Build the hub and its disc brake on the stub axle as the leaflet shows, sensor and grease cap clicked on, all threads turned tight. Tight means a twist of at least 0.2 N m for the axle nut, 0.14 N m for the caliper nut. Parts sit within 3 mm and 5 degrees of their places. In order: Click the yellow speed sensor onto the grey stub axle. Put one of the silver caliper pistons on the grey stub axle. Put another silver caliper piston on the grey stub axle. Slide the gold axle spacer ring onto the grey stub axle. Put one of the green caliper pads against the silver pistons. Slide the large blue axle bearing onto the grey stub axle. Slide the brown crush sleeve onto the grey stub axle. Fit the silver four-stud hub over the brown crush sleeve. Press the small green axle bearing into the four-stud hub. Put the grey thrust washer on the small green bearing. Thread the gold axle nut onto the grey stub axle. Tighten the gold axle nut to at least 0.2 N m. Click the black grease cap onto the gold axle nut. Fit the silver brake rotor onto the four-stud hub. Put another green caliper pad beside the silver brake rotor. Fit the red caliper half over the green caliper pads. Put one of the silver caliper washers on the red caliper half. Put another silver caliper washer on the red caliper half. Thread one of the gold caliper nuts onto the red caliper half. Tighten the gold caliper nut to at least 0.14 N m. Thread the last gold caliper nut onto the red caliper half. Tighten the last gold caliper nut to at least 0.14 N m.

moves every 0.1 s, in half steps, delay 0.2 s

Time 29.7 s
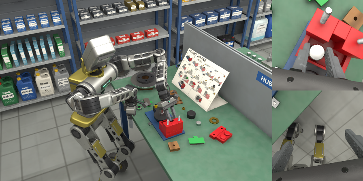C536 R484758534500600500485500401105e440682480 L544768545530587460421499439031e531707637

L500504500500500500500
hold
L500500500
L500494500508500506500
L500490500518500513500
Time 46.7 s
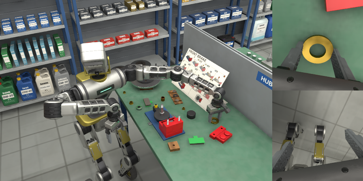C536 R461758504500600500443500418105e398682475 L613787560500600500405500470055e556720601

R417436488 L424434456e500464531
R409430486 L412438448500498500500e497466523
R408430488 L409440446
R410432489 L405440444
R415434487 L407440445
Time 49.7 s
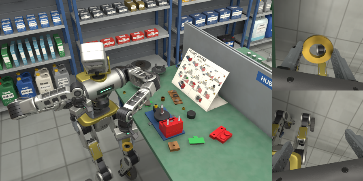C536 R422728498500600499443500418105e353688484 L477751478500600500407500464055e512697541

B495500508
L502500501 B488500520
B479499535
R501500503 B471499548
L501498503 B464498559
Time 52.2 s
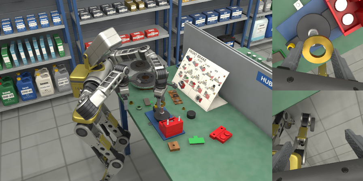C536 R476728540500600500519500402105e434688480 L529751565499600499460499408055e507697633

hold
L500498500
hold
hold
R500500500
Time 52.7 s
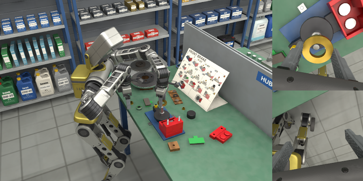C536 R477728540500600500520500402105e440688480 L530751566500600500461500408055e509697635

hold
L500500500
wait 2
L499504502
L496510504
L497530505
L499552502
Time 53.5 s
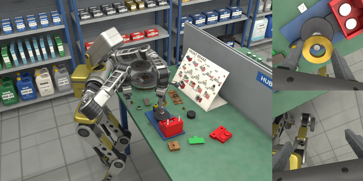C536 R477728540501600500520500402105e440688480 L530751566500600500461500408055e509697635

L500566500
L501566498
L498552499
L498534499
L500516500
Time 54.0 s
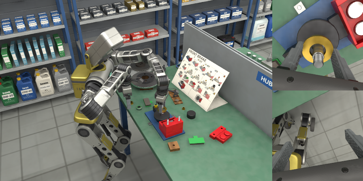C536 R477728540501600500520500402105e440688480 L530766566500600500461500408055e511704636

hold
L500500500
hold
L500500500
L500510500e499498497
L500524500
L500526500
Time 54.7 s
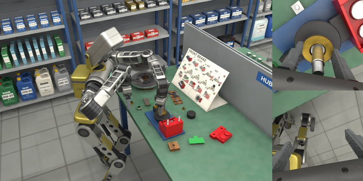C536 R477728540501600500520500402105e440688480 L530770566500600500461500408055e511707636

L500520500
L500510500
hold
hold
L500504500500500500515
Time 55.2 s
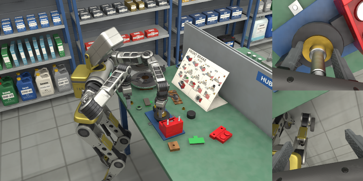C536 R477727540501600500520500402105e440688480 L530775566500600500461500408055e511708635

hold
hold
hold
L500488500
L500460500
L500426500
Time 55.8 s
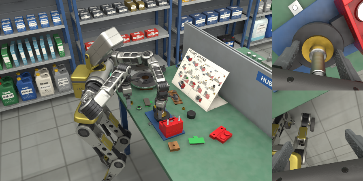C536 R477728540501600500520500402105e440688480 L530775566500600500461500408070e511709635

L501396503e491446505
L507394521501498498508e491440518
L518416558502492496500e500452554
R505506512 L527450594502488496500e507464586
R514518534 L535476613501486494500
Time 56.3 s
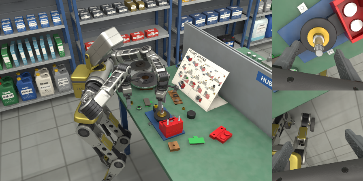C536 R477728540501600500520500402105e440688480 L530755568501600500462500408078e510698637

R523536556 L536492621502486492500
R532550579 L538496622504486493500
R539556593 L538496622504486493500
R541558598e595464578 L538496622502484492500e481496598
R542560599e593472586 L535496622502484492500e474496594
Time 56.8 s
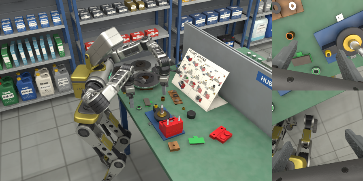C536 R482735552500600499520499402105e451682487 L539747597507600502473503404078e511693664

R542560599e592486594 L536494621502486492500e469502590
R542560599e587500599 L538496622502486492500e467508584
R542560599e579510602 L538496622502486492500e464512578
R541560598e570520602 L536496621499484493500e463514571
R541560598e561530602 L536496621499484493500e461514565
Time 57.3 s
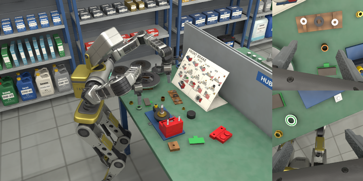C536 R493751578500600499520499402105e476677511 L549746630514599504488506401078e503693690

R543560597e552536602 L536494621500486491500e461514556
R541558596e542542599 L536494621502486492500e462516550
R538552586e533542588 L538496622502486492500e465518543
R528540565e521534566 L538496622500486491500e468516538
R520524541e511522541 L537500619498484490500e471516532
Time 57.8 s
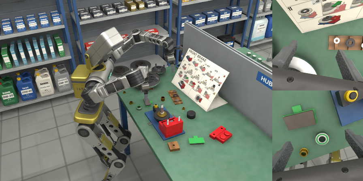C536 R503767604500600499520499402105e492685539 L558745663521598506502506400078e493698707

Re503510517 L535508618500484491500e476518526
R504502502 L535522618500486491500e480524522
L535538613500488491500e485524517
L533552608500488491500e492524512
L532566603500488491500e499526506
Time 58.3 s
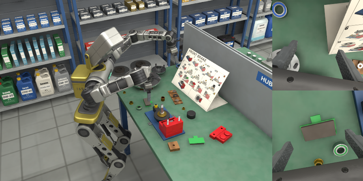C536 R507773614500600500520500402105e495690549 L568747696527596508516504401078e486703715

L530574597497488492500
L528574592497488492500
L525566580499490493500
L520552559501494494500
L515532537500496496500
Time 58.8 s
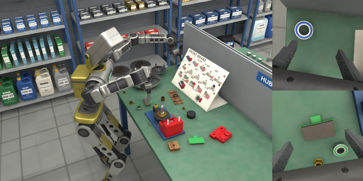C536 R507773614501600500520500402105e495690549 L576764724533594510527501404078e486710716

R500500500 L508514515
hold
hold
hold
hold
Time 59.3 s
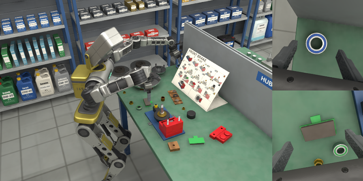C536 R507773614501600500520500402105e495690549 L579772733535593511530500405078e489714714

R498522499
R497544496
R499550497501498503500
R500544500
R500536500500500500500
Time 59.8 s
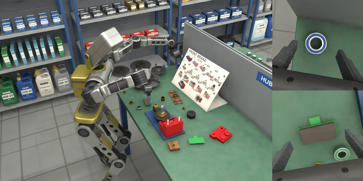C536 R507779614500600500520500402105e495692549 L579772733536593511530500405078e489714714

R500526500
R500512500
R500504500
hold
R500500500500500500460
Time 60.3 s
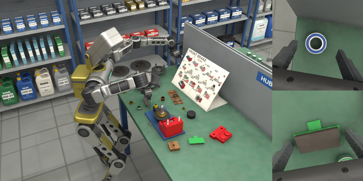C536 R507786614500600500521500402105e497697551 L579772733536593511530500405078e489714714

R500500500500500500460
R500500500500500500460
R500500500500500500490
R500500500500500500490
R500500500500500500490
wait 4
R503472495500504500500
R508442484500510500500
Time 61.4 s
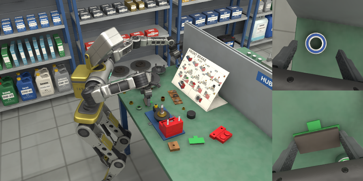C536 R507786614500600500521500402082e497697551 L579772733536593511530500405078e489714714

R520420456500524500500
R530414430500538500500
R538416414500548500500
R540422410500552500500
R542426407500554500500e461458429
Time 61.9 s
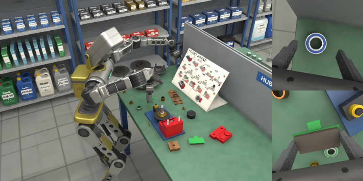C536 R511771605500600500504500400082e494688540 L579772733536593511530500405078e489714714

R543430403500554500500
R544444397500556500500
R546460393499560502500
R551480389497562501500
R551500387498564499500
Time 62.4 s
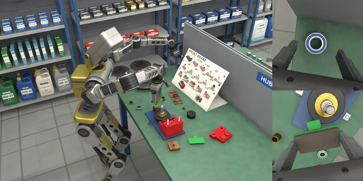C536 R524751576500600501449501414082e484679521 L579772733536593511530500405078e489714714

R547522392500562500500
R542536402500554500500
R533536425498540499500
R522526451498528499500e501526480
R512512477498514499500e502520487
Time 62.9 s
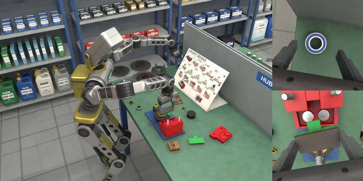C536 R536755548499600501412500453082e479683508 L580772733535593511530500405078e489714714

hold
R500498500500500500500
hold
R500500500
R499506502
R501512503
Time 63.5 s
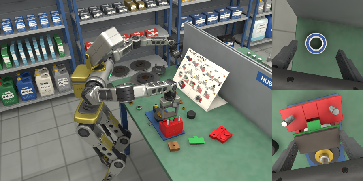C536 R538758543500600500408500462082e479687506 L579772733535593511530500405078e489714714

R502514501
R500512500
R500508500
hold
R500498500
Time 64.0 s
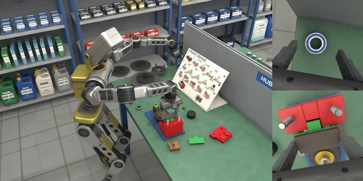C536 R539760543500600500408500461082e480688506 L580772733535593511530500405078e489714714

hold
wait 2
R500526500
R500550500
R500552500
R500534500
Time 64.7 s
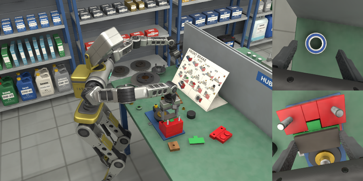C536 R539763543500600500408500461082e480689506 L579772733536593511530500405078e489714714

R499516502
hold
hold
R498504499500500500511
hold
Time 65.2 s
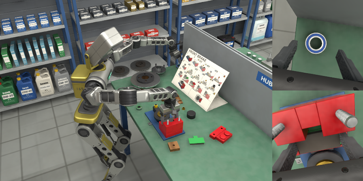C536 R539771543500600500408500462082e482692506 L579772733536593511530500405078e489714714

hold
hold
R500500500 L502504501
R500478500 L511522505
R500448500 L518540509
R500416500 L514552507
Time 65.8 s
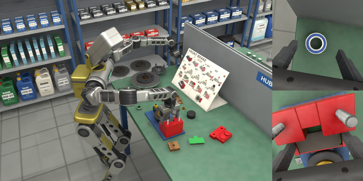C536 R539771543500600500408500462093e482692506 L579772733536593511530500405078e489714714

R500402491500496500500 L505552503
R505422458500482500500 L502540501
R515454420500468500460 L500528500
R520482396500458500460 L501514498
R520498392500456500466 L500504500500500500460
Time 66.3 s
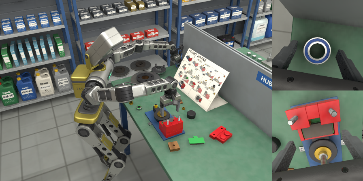C536 R539751540500600500410500456093e477686504 L582784735535593511530500405078e494721709

R514516409500462500500 L499500502500500500460
R511530432500470500500 L500500500500500500460
R508540462499482502500 L500500500500500500490
R504542484 L500500500500500500490
R502528496 L500500500500500500490
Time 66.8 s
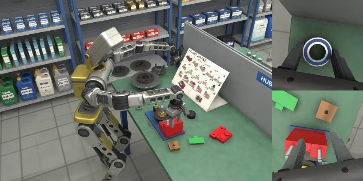C536 R543751517500600501429500430050e474692497 L582786734536593511530500405054e495722709

hold
hold
R499498502
hold
hold
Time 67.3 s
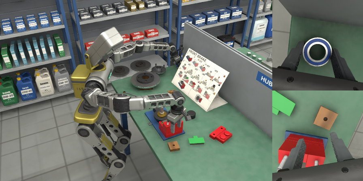C536 R544758513499600500432500426050e475695496 L582786734536593511530500405054e495722709

hold
L498470495
Re498500499 L495438484e482460518
L487414458
L478408431500502500500
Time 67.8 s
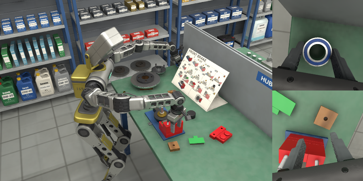C536 R544758513499600500432500426050e475695496 L582782734536593511530500405054e494720709

L473408415500504500500
L471412410
L471414405499502502500
L470416403499504502500e488464501
L467428395
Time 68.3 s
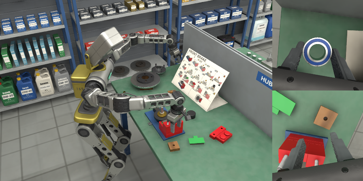C536 R544758513499600500432500426050e475695496 L576758714536593511529500404054e485709717

L465442387500504500500
L465462382500504500500
L463478377497504501500
L462492374497504501500e524478474
L462500374500504500500e530474466
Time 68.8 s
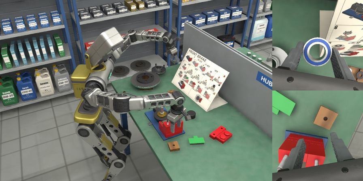C536 R544758513499600500432500426050e475695496 L568743688536593510526500403054e484702715

L462504374500504500500e536478460
L462506374499506502500e539478452
L461506376e541478444
L461506376498504499500e543480436
L461506376498504499500e543480427
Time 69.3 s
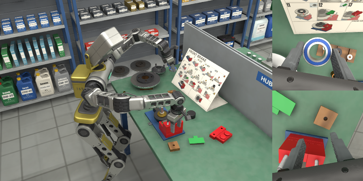C536 R544758513499600500432500426050e475695496 L556743650536593508522500402054e493696706

L461504376500504500500e541478418
L461504376500504500500e538480410
L461504376500504500500e533484402
L461504376498504499500e526488397
L461506376497504501500e519492393
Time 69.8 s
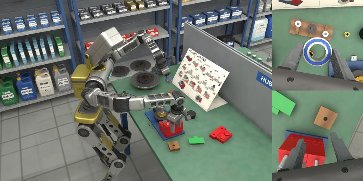C536 R544758513499600500432500426050e475695496 L546745617537593507518500402054e504690684

L461506376499504502500e512494390
L463504377500506500500e505498386
L462504378e495502388
L463506386498504499500e488508394
L473514415e488512420
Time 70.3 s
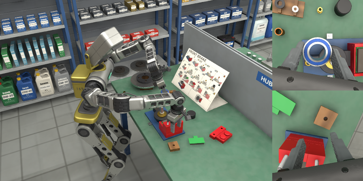C536 R544757513499600500432500426050e475695496 L537746586536593506515500401054e509688654

L484520447
L494514477
L499504493500502500500
hold
hold
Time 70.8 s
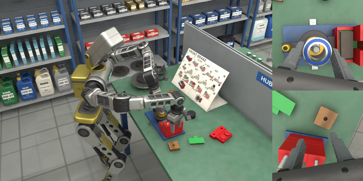C536 R544758513499600500432500426050e475695496 L530750566537593504513499401054e507691635

L501520503
L499542502
L500554500
L500556500
L500552500
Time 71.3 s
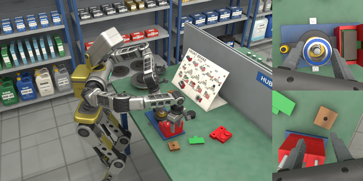C536 R544758513499600500432500426050e475695496 L530756566537593504513500401054e508693635

L500546500
L500534500e501512494
L500524500
L500510500
hold
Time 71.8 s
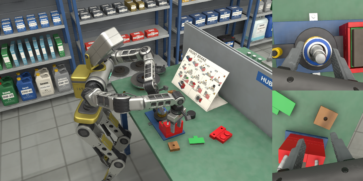C536 R544758513499600500432500426050e475695496 L531768566537593504513500401054e509699634

L500506500500500500500
hold
L500506500500500500511
hold
hold
hold
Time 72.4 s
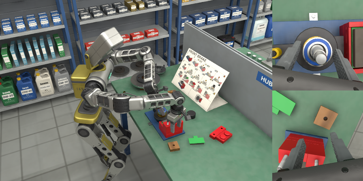C536 R544758513499600500432500426050e475695496 L531769566537593504513499401065e509699634

L500496500499500502500
L498484499499500506500
L497472501499500515500
L497476501497500528500
L497490501496500540500
L498498499495500542500
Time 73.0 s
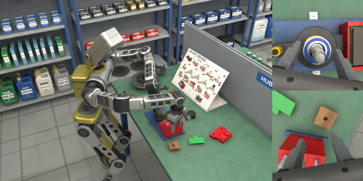C536 R544758513499600500432500426050e475695496 L530767566534594504513499401065e509699635

L497498501495500538469
L497498501497500523500
hold
hold
L498502499500500500500
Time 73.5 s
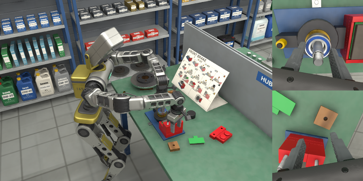C536 R544758513499600500432500426050e475695496 L530764566500600500513500401034e511706636

L500510500
L500520500
L500526500
L500526500e501506498
L502534501
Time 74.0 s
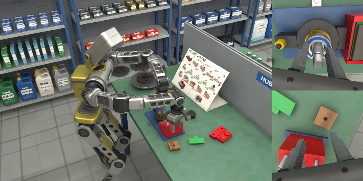C536 R544758513499600500432500426050e475695496 L529765566500600500513500401034e511707636

L502538501
L502532501
hold
hold
L502494501
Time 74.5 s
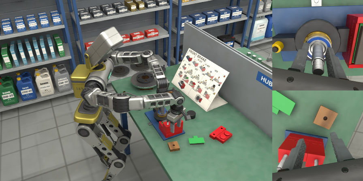C536 R544757513500600500432500426050e475695496 L529769566500600499513499401034e512708636

L502462501
L500418500
L500394509e491444509
L501412543500504500500e498448544
R500498504 L504444582500508500540
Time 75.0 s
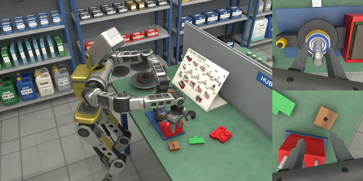C536 R544758513499600500432500426050e475695496 L530761566500600500513500401034e511704636

R498484526 L507478608500510500540
R498466555 L506502619500512500539
R495460587 L505512621502512501500e500508618
R492462610 L505514621502512501500e488504615
R491478623 L505512621502512501500
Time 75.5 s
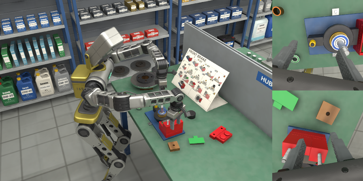C536 R544754519499600500432500426050e475693498 L530748588501600499506499400078e512697658

R490498629e530478553 L504512623502512501500
R492508630 L507512622500512500500
R490510629501500498500 L507514622499512502500
R490516629 L506512619502512501500
R491520627 L506510619502512501500
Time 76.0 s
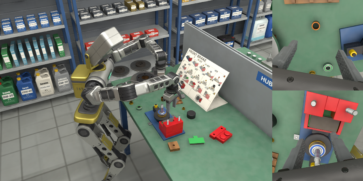C536 R541750551499600500432499426050e483686511 L532751621501600499494499400078e506700689

R492526628 L505512621502512501500e439518579
R492534625 L505512621500510500500e432516574
R491542623 L505510621500510500500
R492548619 L505510621502512501500
R493550617 L508512620502512501500
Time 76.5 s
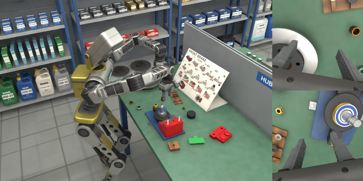C536 R539756586500600500432500426050e492688532 L533754654500600499483499401078e490706712

R493546613 L508512620500512500500
R493538590 L505512621501512498500
R496526563 L505512621503512499500
R498514530 L505512616502512501500
R500504509 L506510610502512501500
